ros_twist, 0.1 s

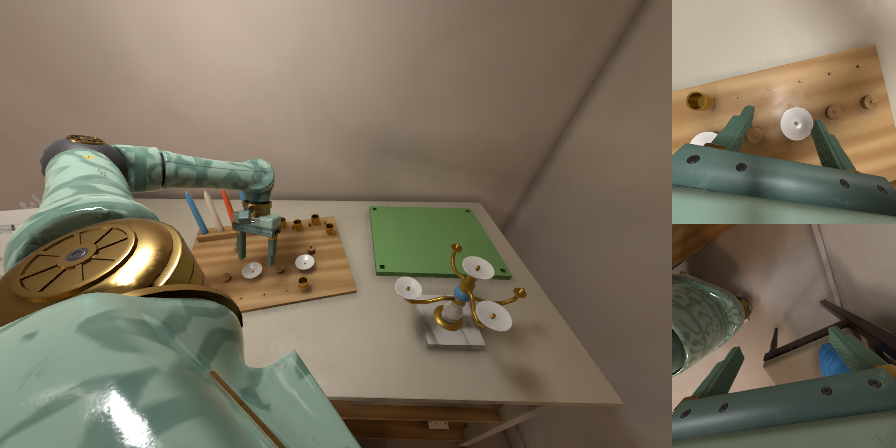R 304 -399 772, 0 0 -100, 58 -82 0, 110. L 231 529 897, -35 -25 -90, -57 82 -1, 74. Base. Head 50 41. Camera 118 65 1389, 48 58 -66, 77 -64 0

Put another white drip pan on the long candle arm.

right_twist: {linear: {x: 0.000, y: 0.000, z: 0.000}, angular: {x: 0.00, y: 0.00, z: 0.00}}
right_gripper: {position: 0.110}
left_twist: {linear: {x: -0.047, y: 0.076, z: -0.019}, angular: {x: 0.00, y: 0.00, z: 0.00}}
left_gripper: {position: 0.074}
cmd_vel: {linear: {x: 0.000, y: 0.000}, angular: {z: 0.00}}
head: {pan: 0.00, tilt: 0.00}
